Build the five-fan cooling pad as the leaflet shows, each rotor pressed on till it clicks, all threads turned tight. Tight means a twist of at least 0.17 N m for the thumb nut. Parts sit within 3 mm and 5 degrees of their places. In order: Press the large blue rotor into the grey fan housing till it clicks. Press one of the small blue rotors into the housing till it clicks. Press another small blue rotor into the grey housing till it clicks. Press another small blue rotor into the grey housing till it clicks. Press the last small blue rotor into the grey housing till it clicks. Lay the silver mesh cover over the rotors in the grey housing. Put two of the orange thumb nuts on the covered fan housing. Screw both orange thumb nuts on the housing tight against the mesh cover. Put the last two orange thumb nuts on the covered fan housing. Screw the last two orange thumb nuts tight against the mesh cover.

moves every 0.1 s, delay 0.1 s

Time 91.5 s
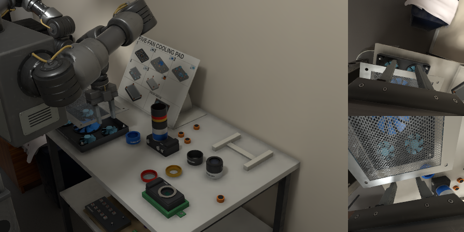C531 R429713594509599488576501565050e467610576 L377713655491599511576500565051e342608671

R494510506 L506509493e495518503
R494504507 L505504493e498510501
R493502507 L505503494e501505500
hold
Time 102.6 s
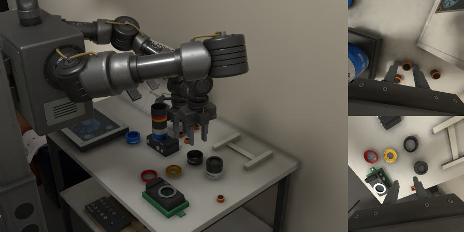C531 R513701539500600500589500546037e527605486 L500738607500600500569500573038e449639628

hold
hold
L500500500
hold
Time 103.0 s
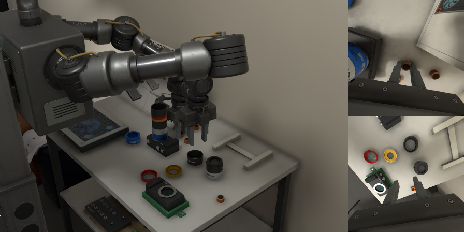C531 R513701539500600500589500546037e527605486 L500737607500600500568500573024e449639628

hold
R500501505 L500490500
R500503513 L500473500500498500500
R501504524 L499453501500495500500
R502505532500499499500 L496440503500490501500
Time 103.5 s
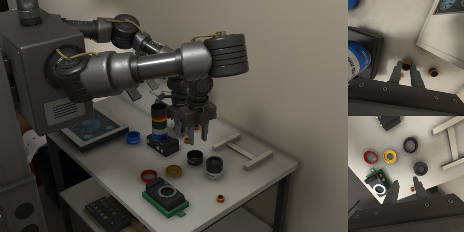C531 R513702541500600500589500546037e528605488 L500733607501600500567500574023e450636629

R502506537501498499500 L488436508500487501500e495452526
R502507539501498499500 L477439515500484501500e488449535
R502507541501497499500 L463454523500482500500e480451545
R502507542501497498500 L450474531500481501500e473469554
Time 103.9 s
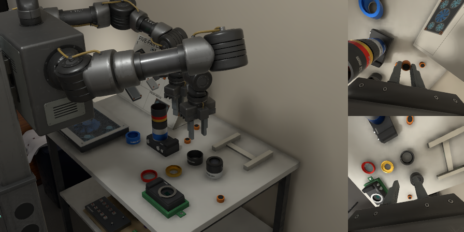C531 R514704554501600501588499547037e528607501 L496711609501600500555499583023e447619639

R502507541501497498500 L442491536499480501500e468487558
R503507541501497498500 L439499539499479501500e463497560
R503507541501497499500 L440500539499479501500e461496554
R503508541501497499500 L439501538500478501500e460490547
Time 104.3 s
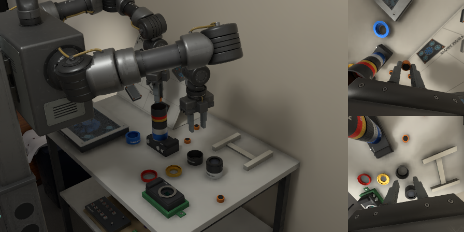C531 R514707569502600502586497551037e527609517 L476704621501600500532499595023e435611660

R503507541502496498500 L439501537500478501500e457489544
R502507541502496498500 L438501538500477501500
R502507540501496498500 L439501538500478501500
R503507541501497498500 L439500539500478501500
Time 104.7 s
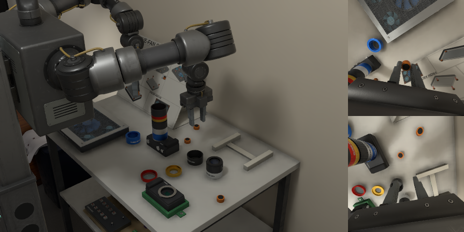C531 R515710585504600504584495555037e524612530 L452704635501600500503500600023e418608677

R503508541501497498500 L439501538500479501500e440501538
R503507541501497499500 L440500538500480501500e436500533
R503508540501497499500 L440500537500481500500e430501530
R502509540501498498500 L440500537500482500500e425504525
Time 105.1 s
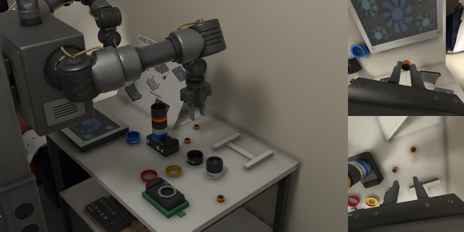C531 R515713601505600504581493558037e518615544 L429704649500600500475500597023e394608691

R502511537501498498500 L442507536500484500500e424509520
R501513533 L447518533500485501500
R502516524 L459529525500489501500
R502517514 L477536515500493501500e472532504
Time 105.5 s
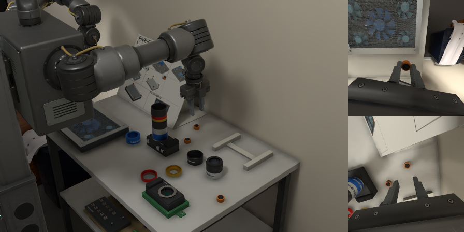C531 R515716614507600505579492560037e510620557 L409705661501600500457500590023e365612698

R502515505 L492530506
R502508501501499500500 L499516501501499500500
hold
hold
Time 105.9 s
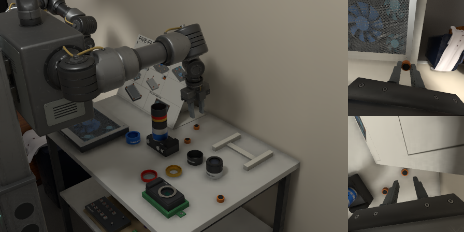C531 R516723619507600506579491561037e507625561 L400718666500600500449500586023e358621699

hold
L500500500
R500500500
R500509501
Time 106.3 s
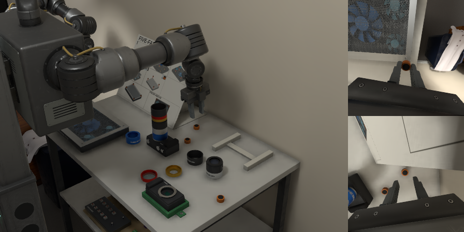C531 R516722619507600506579491561037e507625561 L400718666500600500449500586023e358621699

R499525502
R499537503
R500538502e490526510
R500527502
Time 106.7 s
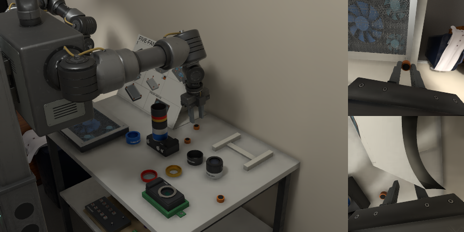C531 R516730620507600506579491561037e505631562 L400718666500600500449500586023e358621699

R500514500
hold
hold
hold
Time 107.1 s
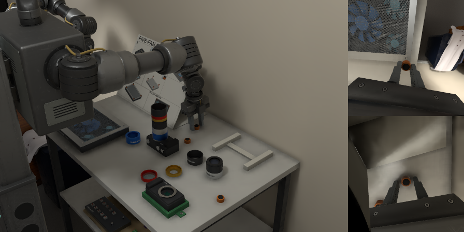C531 R516737620507600506579491561037e503635564 L400718666500600500449500586023e358621699

R500499500500500500462
hold
hold
R500500500
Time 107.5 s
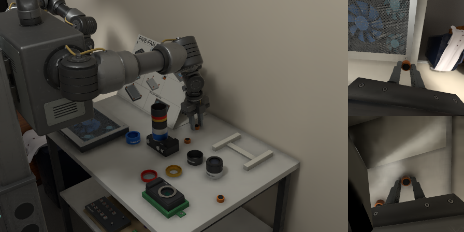C531 R516737620507600506579491561024e503635564 L400718666500600500449500586023e358621699

R500497499
R498480497
R495460493
R488442490
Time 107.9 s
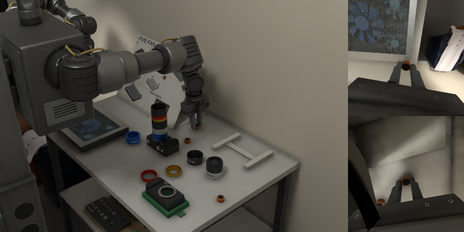C531 R515735620507600506579491561023e504634563 L400718666500600500449500586023e358621699

R480435488499497500500
R476441489497479500500e505448489
R474454491495459499500
R473466492495446499500
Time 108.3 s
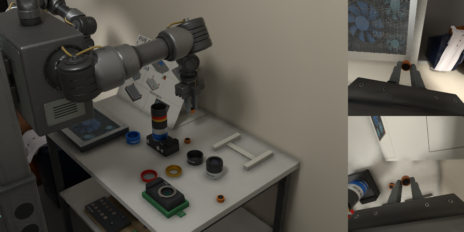C531 R509713616507600506573491567023e510616557 L400718666500600500449500586023e358621699

R472472494495443499500
R473477494496443499500
R473481495496443499500e487470505
R472486496496443499500e486473506
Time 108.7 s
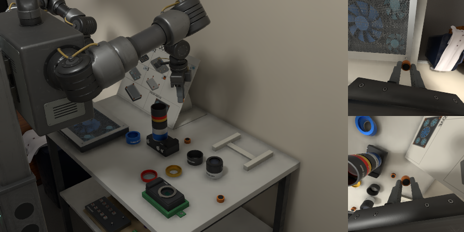C531 R499701613505600505509495599023e507602557 L400718666500600500449500586023e358621699

R472488498496443499500e484476508
R471491499497443499500e484480509
R472494500497443499500e483481509
R472497500497443500500e482484511
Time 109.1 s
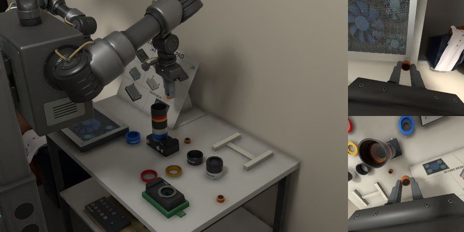C531 R490696612504600503446500584023e501592560 L400718666500600500449500586023e358621699

R472499500497442500500
R471500501498443500500e486494511
R471502502498443500500e488499511
R472504502498443500500e491505511
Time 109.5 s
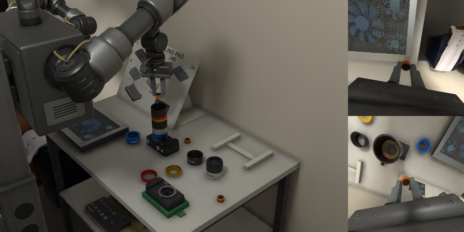C531 R478695612503600502401503514023e494587564 L400718666500600500449500586023e358621699

R472506502498443500500e490506512
R472507502498443501500e493511512
R470507503499442501500e490509513
R470507503499442501500e491511513
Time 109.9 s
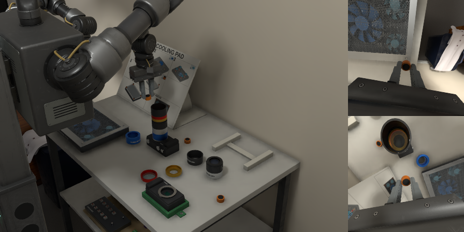C531 R467697612501600501418502442023e490589568 L400718666500600500449500586023e358621699

R469508503499443500500e487511515
R468510503499443500500e487515516
R467513503499442501500e486518517
R467519503499443501500e486524518
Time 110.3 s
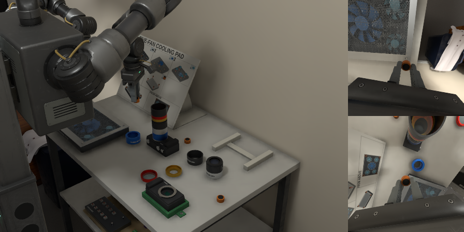C531 R455701613500600500481500402023e486594574 L400718666500600500449500586023e358621699

R468526503500446500500e486531519
R477533502501464500500e489533516
R487534501501483500500e496537511
R496526500e501529505
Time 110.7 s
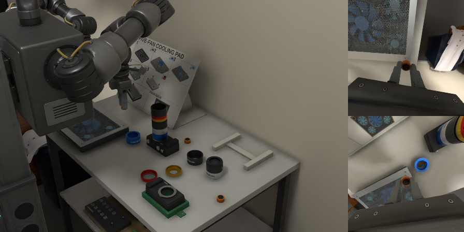C531 R443710614500600500546500411023e480604580 L400718666500600500449500586023e358621699

R499514500500500500500e504520501
R501506500e502509500
R500503500e501504500
Re501503500
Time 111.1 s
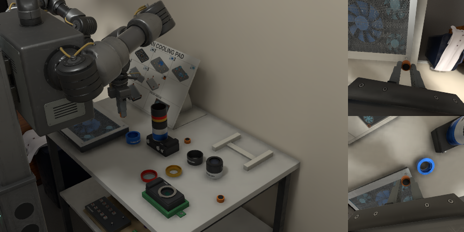C531 R442717614500600500549500413023e481613581 L400718666500600500449500586023e358621699

hold
hold
hold
hold
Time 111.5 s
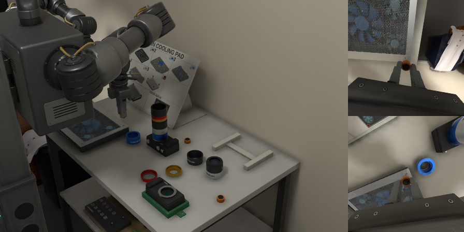C531 R442718614500600500549500413023e481614581 L400718666500600500449500586023e358621699

hold
R500508500500492500500 L500508500500498500500
R501515500500485500500 L501515500500496500500
R501520500500481500500 L500520501500495500500
R501517501500483500500 L500517501500495500500
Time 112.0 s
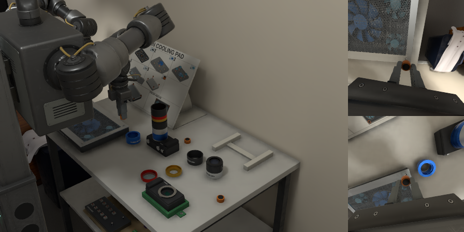C531 R442720614500600500557500418023e481615582 L400720666500600500447500585023e359623699

R500514500500488500500 L500514500
R499510499e502511500 L500510500
R500507499e505514498 L500507499
R501505500e506513498 L500505499
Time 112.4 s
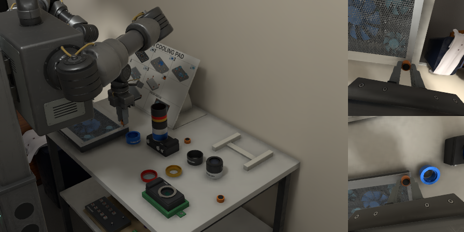C531 R442726614500600500570500428023e480619583 L400726666500600500443500582023e360627699

R500504500 L500504500
R500503500 L500503500
hold
hold
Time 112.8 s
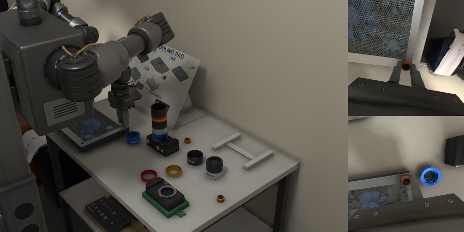C531 R442727614500600500570500428023e481622582 L400728666500600500443500582024e360628699

R500501500
R500499500
R500497500
R500495500
hold
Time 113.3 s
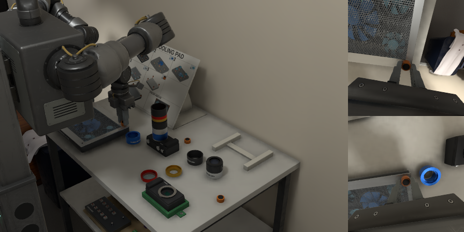C531 R442727614500600500570500428023e481622582 L400728666500600500443500582023e360628699

R500497500
R500499500
hold
hold
R500489500500510500500
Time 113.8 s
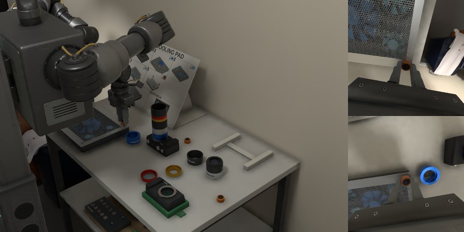C531 R442726614500600500570500428023e481621582 L400728666500600500443500582023e360628699

R499478500500519500500
R500473500500522500500
R500478500500516500500
R500488500500509500500
